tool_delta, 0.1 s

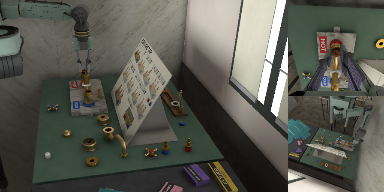R -256 588 1394, 0 100 0, 97 0 25, 20. Base. Camera 1456, 1 46 89, 100 -2 0

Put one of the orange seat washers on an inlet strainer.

R500500505500500500496 B500500500
